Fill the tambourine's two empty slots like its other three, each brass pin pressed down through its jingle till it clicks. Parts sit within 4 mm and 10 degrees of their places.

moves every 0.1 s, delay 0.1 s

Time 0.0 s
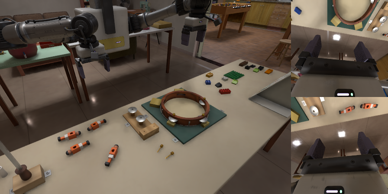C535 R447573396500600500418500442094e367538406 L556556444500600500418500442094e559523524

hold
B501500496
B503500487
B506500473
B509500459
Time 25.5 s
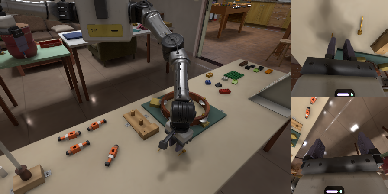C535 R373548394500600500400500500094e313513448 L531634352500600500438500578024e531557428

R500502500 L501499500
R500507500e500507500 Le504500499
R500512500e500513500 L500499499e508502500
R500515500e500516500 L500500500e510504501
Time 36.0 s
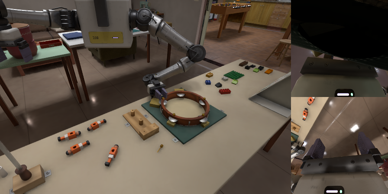C535 R373558394500600500400500500094e313523448 L524622426541499409591500541027e575584483

L500485492504500505500
L500486484508500512497
L499492472514498522500
L498500463520495530500
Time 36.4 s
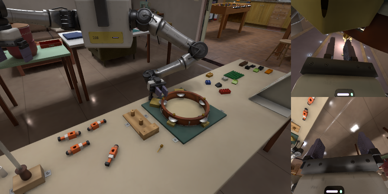C535 R373558394500600500400500500094e313523448 L524617419541516410590511542023e578579482

L497505458523492534500
L497506458524490535500
L496506459524487534500e495487477
L496506461524483533500
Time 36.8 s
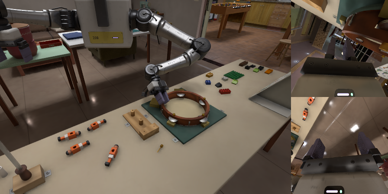C535 R373558394500600500400500500094e313523448 L523619403534557425574533559024e578574477

L496506463520478532500
L496506466516473530500
L496507469512468528500
L496507470510464525500
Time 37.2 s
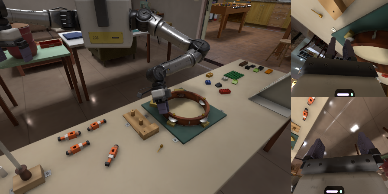C535 R373558394500600500400500500094e313523448 L521621386520588456523539589024e570574463

L497507471509462522500
L497506471510461520500
L497506471511461518500
L497506470512460515500
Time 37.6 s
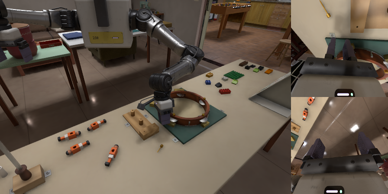C535 R373558394500600500400500500094e313523448 L520624373509597479460523589024e559580453

L498507471512462512500
L498509474511465509500
L499513482509474505500
L499517490506484502500
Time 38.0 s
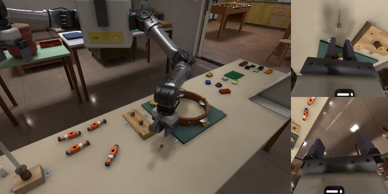C535 R373558394500600500400500500094e313523448 L519628363501600498420502560024e545581441

L500518496502493501500
L501514499
L501508500
hold
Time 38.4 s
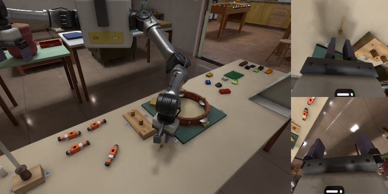C535 R373558394500600500400500500094e313523448 L519634362500600500416500555024e541583440

hold
hold
L501506501
L500512501
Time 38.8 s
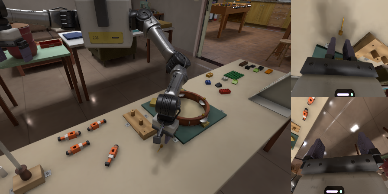C535 R373558394500600500400500500094e313523448 L519634362500600500416500555024e541583440

L500516501
L500517500
L500514500
L500509500500500499476
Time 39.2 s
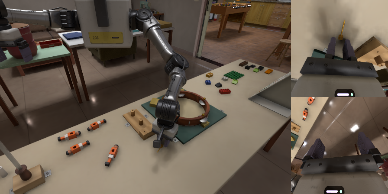C535 R373558394500600500400500500094e313523448 L519641362500600500416500555024e539586441

L500504500
L500502500500500500500
L500501500
hold
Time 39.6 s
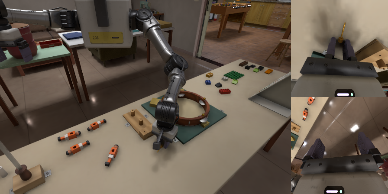C535 R373558394500600500400500500094e313523448 L519642362500600500417500555020e539586441

hold
hold
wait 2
L500494500e504495499
L500487500
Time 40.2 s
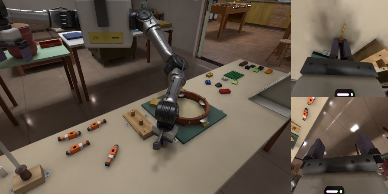C535 R373558394500600500400500500094e313523448 L519642362500600500416500555010e539585440

L501478499
L501473500
L501470502500498501500
L501471504499494502500
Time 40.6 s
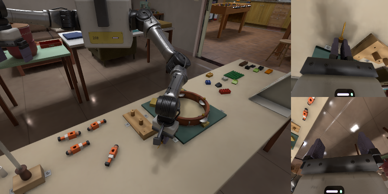C535 R373558394500600500400500500094e313523448 L519633362500600500416500555010e543582441

L504476512498484505500
L508484521497474508500
L512490528497464512500
L512492532498459515500
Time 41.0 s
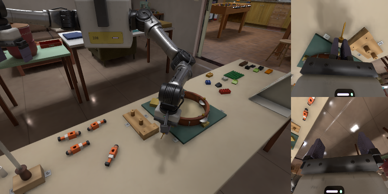C535 R373558394500600500400500500094e313523448 L522623368493600495405494529010e553584450

L512492533500457517500e534509543
L513492534502457518500
L513492533504458519500
L513492533505459520500
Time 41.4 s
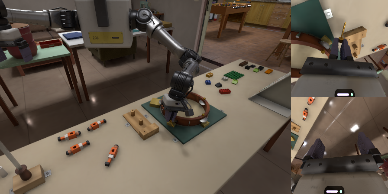C535 R373558394500600500400500500094e313523448 L527620382475595484410471469010e567587468

L513492533507460522500
L513492534509461523500
L514492535511462525500
L514492535510465526500
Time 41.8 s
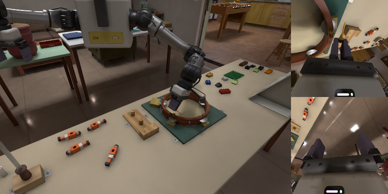C535 R373558394500600500400500500094e313523448 L532616396457587474455454423010e577585489

L512494533508474526500e522477550
L511496531505482524500e516480546
L510496528503486523500e503501545
L511496532502487525500e487529551
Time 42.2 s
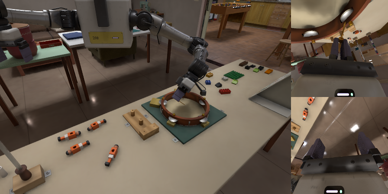C535 R373558394500600500400500500094e313523448 L537613410439570463502455411010e583579509

L513496538503487530500e476541558
L517496545504487535500
L521494550504489539500
L522494551505491542500
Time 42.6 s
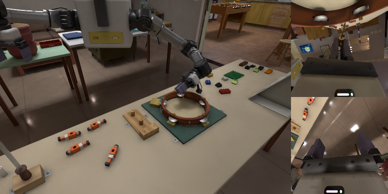C535 R373558394500600500400500500094e313523448 L543611427422540452538468413010e571595533

L519497547505495539500
L515502538504498532500
L509506523502500520500
L503508510501501509500
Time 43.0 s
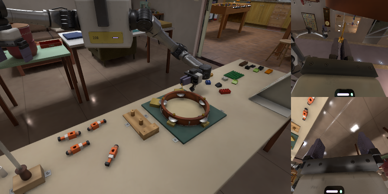C535 R373558394500600500400500500094e313523448 L551610445416501446554497416010e559603545

hold
hold
L500501500500500500500
hold
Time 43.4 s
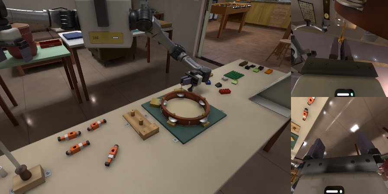C535 R373558394500600500400500500094e313523448 L551611446415497447553500415010e559604545

hold
hold
L500501500501500500500
L500503500
L500504500501500499500
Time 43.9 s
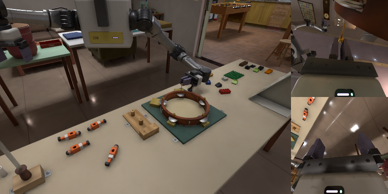C535 R373558394500600500400500500094e313523448 L552612446415498447553501415010e559604545

L500504500
L500505500
L500506500
hold
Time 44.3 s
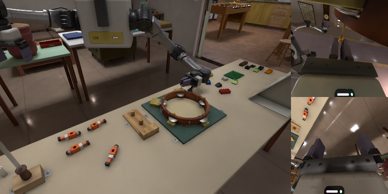C535 R373558394500600500400500500094e313523448 L551614446415499447553500415010e558604545

hold
L500500500
hold
L500501500
L500504500
L500508500
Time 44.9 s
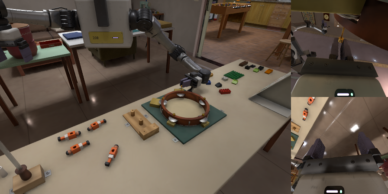C535 R373558394500600500400500500094e313523448 L551615446415499447553501415010e558604545

L500511501
L499513501
L499514501
L499513501
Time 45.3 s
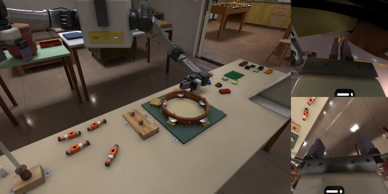C535 R373558394500600500400500500094e313523448 L552620446415498447553500415010e557606544

L499513502
L499513502
L499512502
L499511503
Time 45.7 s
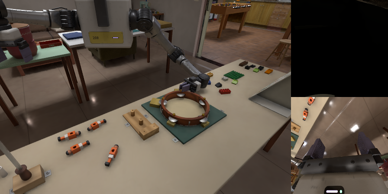C535 R373558394500600500400500500094e313523448 L551623446415498447553499415011e556607543

L499512503
hold
hold
L499506501
L499501500
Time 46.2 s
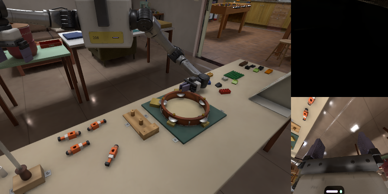C535 R373558394500600500400500500094e313523448 L551623446415498447553499415011e556607543

L500499500
L500497500
hold
hold
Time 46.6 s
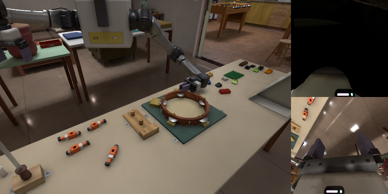C535 R373558394500600500400500500094e313523448 L551622446415499447553500415011e557607543

hold
hold
L500501500500500501516
L500502500
hold
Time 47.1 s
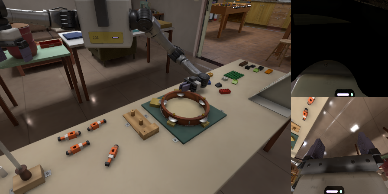C535 R373558394500600500400500500094e313523448 L551622446415499447553501415011e556607543

hold
L500500499
hold
hold
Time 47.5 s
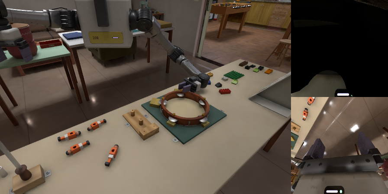C535 R373558394500600500400500500094e313523448 L551622446415498447553501415027e556607543

hold
L500494500500500500540
L499487501500500500540
L498478504500500500540
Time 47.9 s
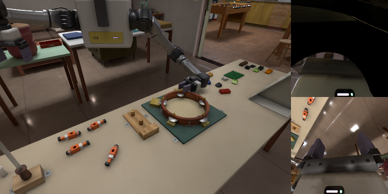C535 R373558394500600500400500500094e313523448 L551620446415498447553501415030e557606544

L496470508500500500540
L491465513500500500540
L488463518500500500540
L486463520500500500537
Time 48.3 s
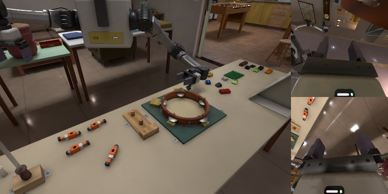C535 R373558394500600500400500500094e313523448 L548606451415499447553501415066e557601552

L486464520
L489470516
L492479512e494497511
L496490506e494502504
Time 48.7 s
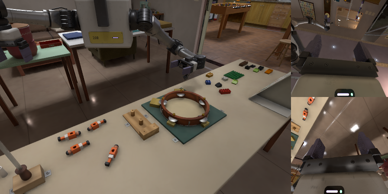C535 R373558394500600500400500500094e313523448 L543594458415499447553501415094e556597559

hold
hold
hold
L500500500
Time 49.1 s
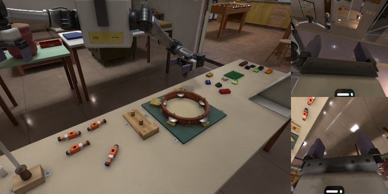C535 R373558394500600500400500500094e313523448 L543593459415499447553501415094e554598560

hold
hold
hold
hold
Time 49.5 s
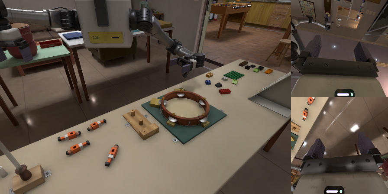C535 R373558394500600500400500500094e313523448 L543593459415499447553501415094e554598560

hold
hold
hold
hold
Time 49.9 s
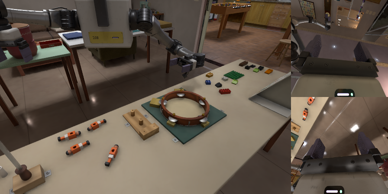C535 R373558394500600500400500500094e313523448 L543593459415499447553501415094e554598560

done
